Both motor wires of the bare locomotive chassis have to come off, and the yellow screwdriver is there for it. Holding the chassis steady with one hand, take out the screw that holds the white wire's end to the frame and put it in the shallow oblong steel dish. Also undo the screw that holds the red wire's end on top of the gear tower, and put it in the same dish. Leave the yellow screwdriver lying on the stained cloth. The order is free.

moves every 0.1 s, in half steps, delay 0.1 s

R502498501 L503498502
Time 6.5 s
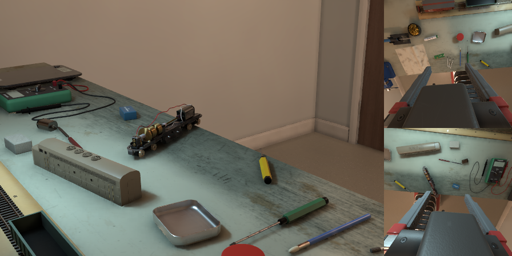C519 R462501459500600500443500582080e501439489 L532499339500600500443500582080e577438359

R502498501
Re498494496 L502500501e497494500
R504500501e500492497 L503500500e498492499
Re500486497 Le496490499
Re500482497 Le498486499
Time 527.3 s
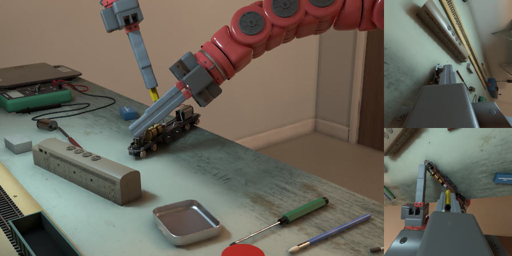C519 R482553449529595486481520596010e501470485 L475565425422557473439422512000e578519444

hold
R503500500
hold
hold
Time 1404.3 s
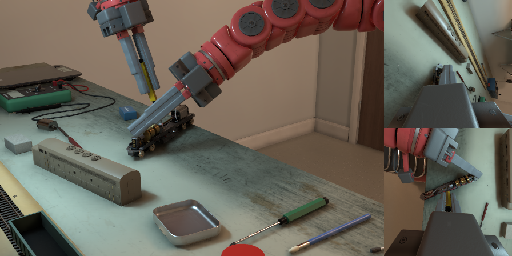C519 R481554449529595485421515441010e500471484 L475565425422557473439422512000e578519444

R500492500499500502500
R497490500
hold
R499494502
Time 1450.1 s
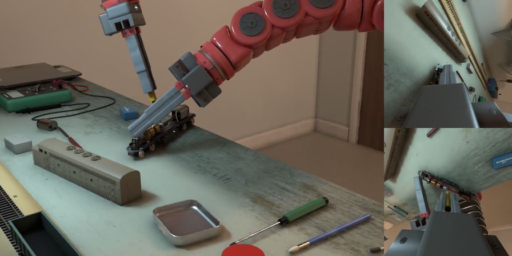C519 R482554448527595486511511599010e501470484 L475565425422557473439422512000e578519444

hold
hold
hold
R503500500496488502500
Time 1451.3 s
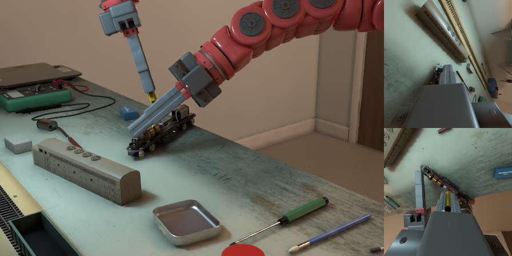C519 R481554448527595486494516599010e501470484 L475565425422557473439422512000e578519444

R503500500492478504500
hold
hold
hold
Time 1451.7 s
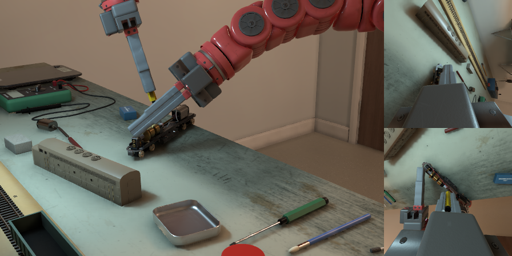C519 R481554448527595486484519597010e501470484 L475565425422557473439422512000e578519444

hold
R504500498498488503500
R502500497495478503500
R502500497495478503500
hold
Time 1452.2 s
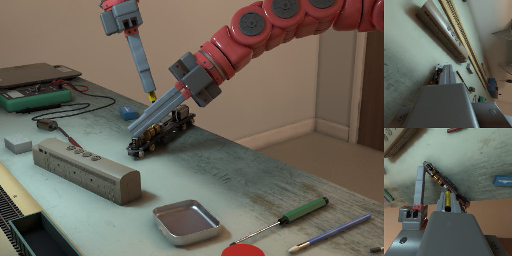C519 R481554448527595486478520595010e501470484 L475565425422557473439422512000e578519444

hold
hold
hold
hold
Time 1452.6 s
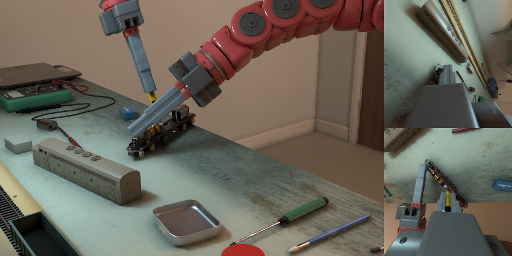C519 R481554448527595486473521594010e501470484 L475565425422557473439422512000e578519444

R503500500495488503500
R504500498493478505500
R504500498493478505500
hold
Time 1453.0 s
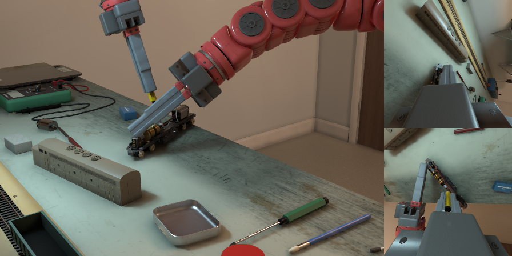C519 R481554448527595486466523591010e501470484 L475565425422557473439422512000e578519444

hold
hold
hold
R504500498496488502500
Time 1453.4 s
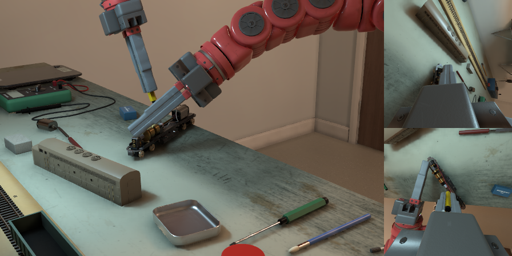C519 R481554448527595486462524589010e501470484 L475565425422557473439422512000e578519444

R502500497493478502500
R502500497493478502500
hold
hold
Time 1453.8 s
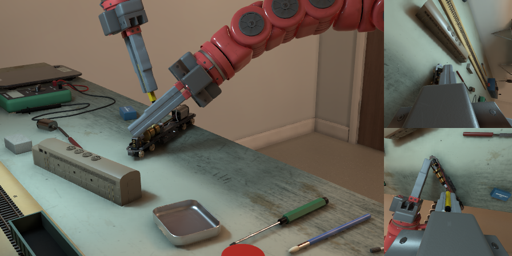C519 R481554448527595486454526585010e501470484 L475565425422557473439422512000e578519444

hold
hold
R504500498496488502500
R503500500492478504500
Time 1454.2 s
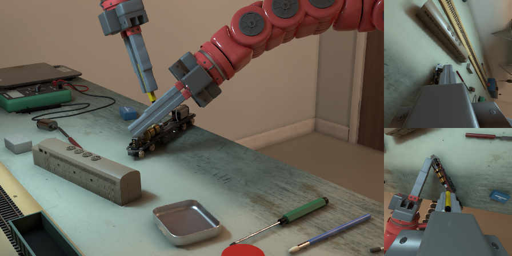C519 R481554448527595486452526584010e501470484 L475565425422557473439422512000e578519444

hold
R504500498495488503500
R504500498
hold
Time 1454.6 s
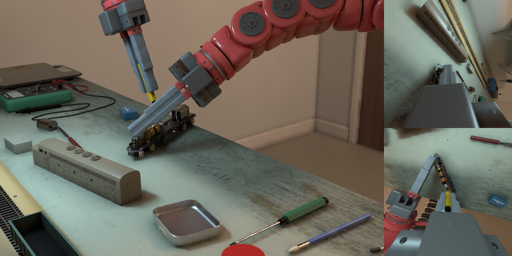C519 R481554448527595485444528578010e501470485 L475565425422557473439422512000e578519444

hold
hold
R504500498496488502500
R504500498495478503500
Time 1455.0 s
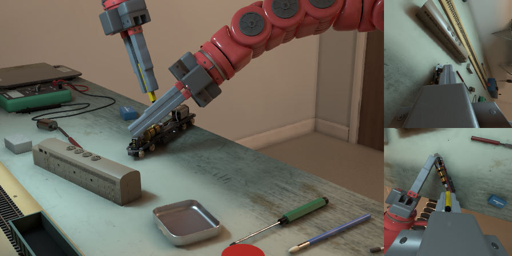C519 R481554448527595485443528578010e501470485 L475565425422557473439422512000e578519444

R504500498495478503500
hold
hold
R504500498
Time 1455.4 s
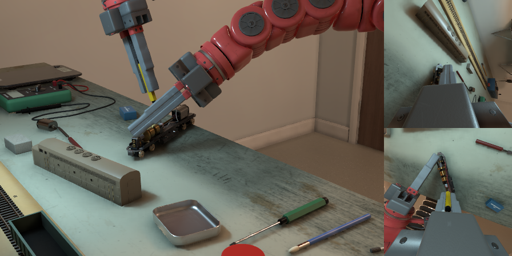C519 R481554448527595486436529571010e501470485 L475565425422557473439422512000e578519444

hold
hold
R504500498496488502500
R504500498493478502500
R504500498493478502500
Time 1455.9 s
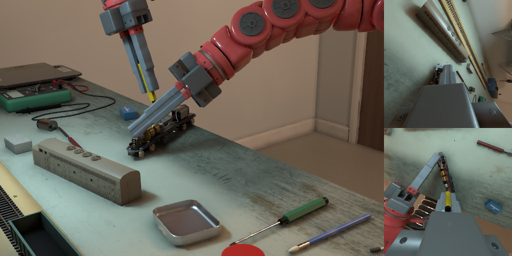C519 R482554448527595485433529568010e501470485 L475565425422557473439422512000e578519444

R504500498496486502500
hold
hold
hold
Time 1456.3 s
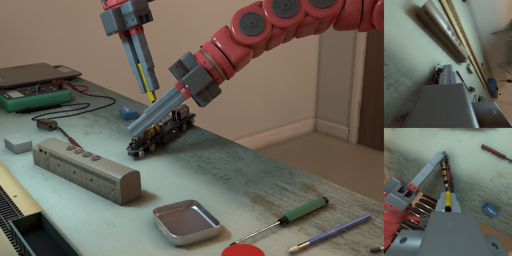C519 R482554448527595485427530562010e501470485 L475565425422557473439422512000e578519444

hold
hold
hold
hold
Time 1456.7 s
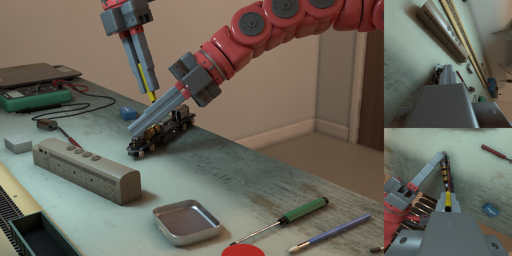C519 R481554448527595485427530562010e501470485 L475565425422557473439422512000e578519444

hold
hold
hold
hold
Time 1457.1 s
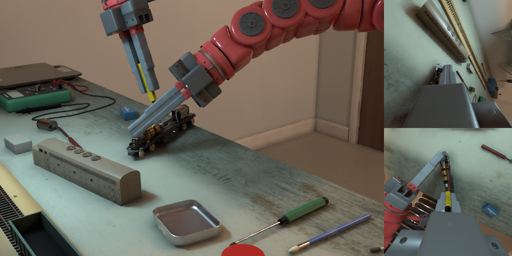C519 R481554448527595485427530562010e501470485 L475565425422557473439422512000e578519444

R504500498496488502500
R504500498495478503500
R504500498495478503500
R504500498496486502500
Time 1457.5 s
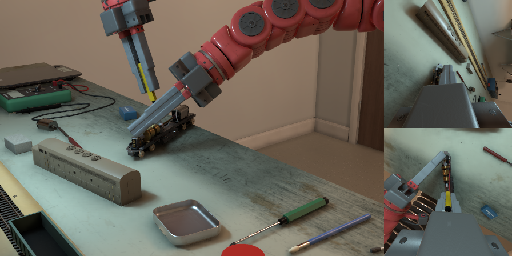C519 R482554448527595485423531556010e501470485 L475565425422557473439422512000e578519444

hold
hold
hold
hold
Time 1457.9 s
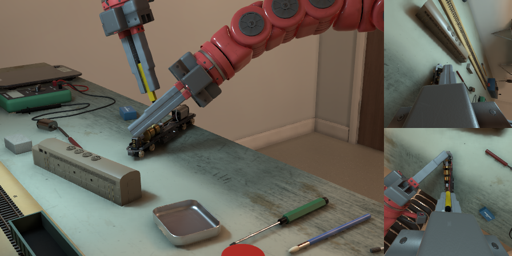C519 R482554448527595485421531552010e501470485 L475565425422557473439422512000e578519444

R504500498496488502500
R504500498495478503500
R504500498495480503500
R504500498496486502500
hold
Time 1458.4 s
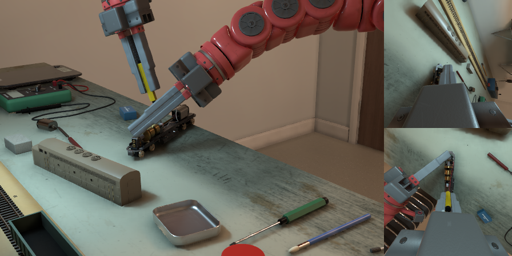C519 R482554448527595485416531544010e501470485 L475565425422557473439422512000e578519444

hold
hold
hold
hold
R503500500496488502500
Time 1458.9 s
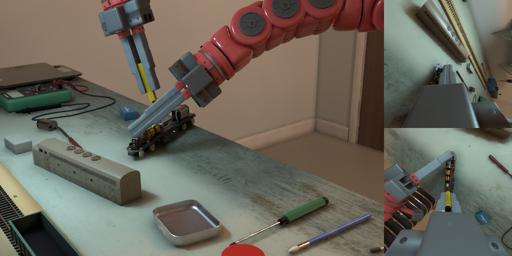C519 R482554448527595485415531542010e501470485 L475565425422557473439422512000e578519444

R504500498495478503500
R504500498495480503500
hold
hold
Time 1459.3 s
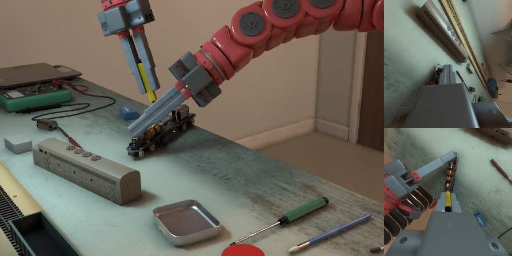C519 R482554448527595485411531534010e501470485 L475565425422557473439422512000e578519444

hold
hold
R504500498496486502500
R504500501492476504500
hold
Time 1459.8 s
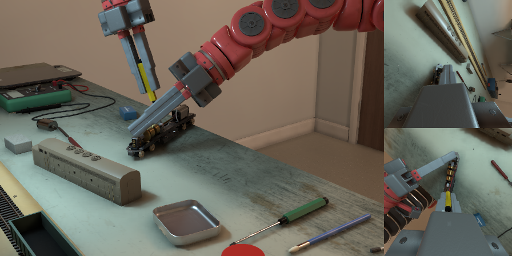C519 R482554448527595485410531530010e501470485 L475565425422557473439422512000e578519444

R504500498496486502500
R504500498
hold
hold
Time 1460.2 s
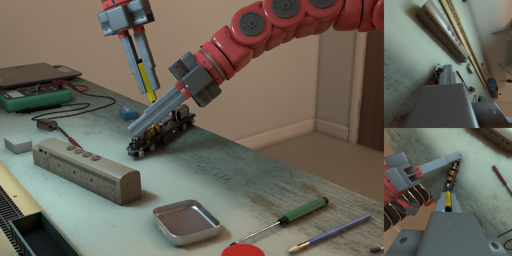C519 R482554448527595485407530522010e501470485 L475565425422557473439422512000e578519444

hold
R504500501496488502500
R503500500493478502500
R503500500493480502500
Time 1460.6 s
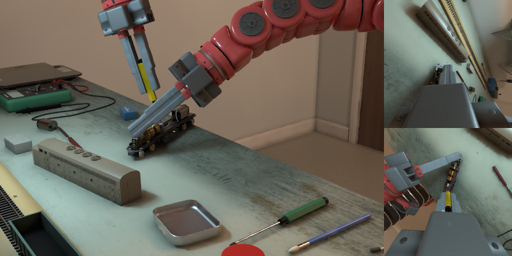C519 R482554448527595485407530520010e501470485 L475565425422557473439422512000e578519444

hold
R504500498499494502500
hold
hold
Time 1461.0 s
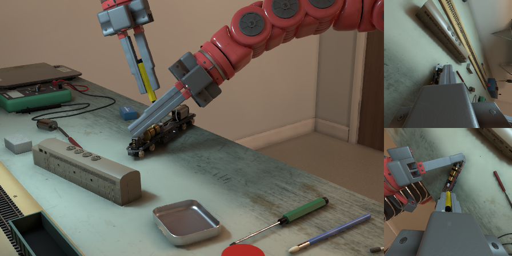C519 R481554448528595485405530511010e501471485 L475565425422557473439422512000e578519444

hold
R503500500496488502500
R504500498495478503500
R504500498495478503500
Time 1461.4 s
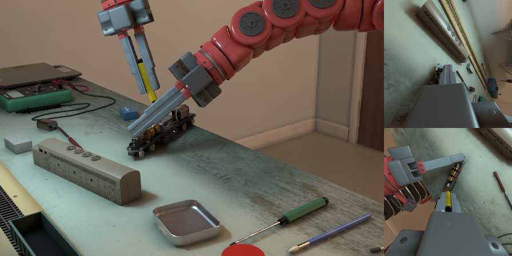C519 R482554448528595485405529509010e501470485 L475565425422557473439422512000e578519444

hold
hold
hold
hold
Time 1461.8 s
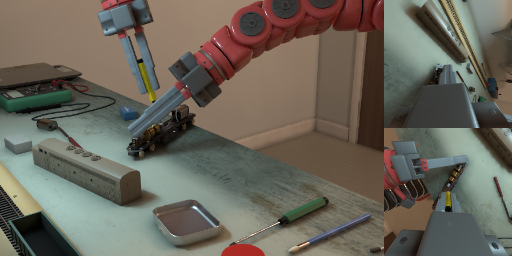C519 R482554448528595485404528499010e501470485 L475565425422557473439422512000e578519444

R503500500496488502500
R503500500493478502500
R503500500493478502500
hold
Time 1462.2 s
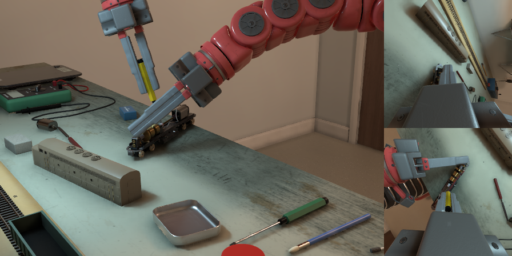C519 R481554448528595485404527494010e501471485 L475565425422557473439422512000e578519444

hold
hold
hold
R504500498498488503500
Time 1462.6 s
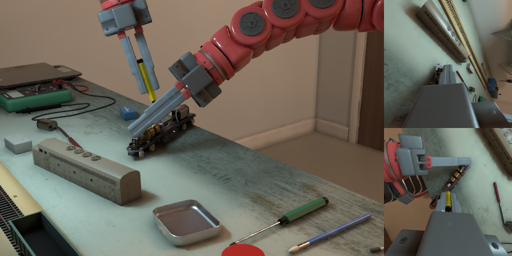C519 R481554448528595485404527488010e500471485 L475565425422557473439422512000e578519444

R506500499493478505500
R504500498495478503500
hold
hold
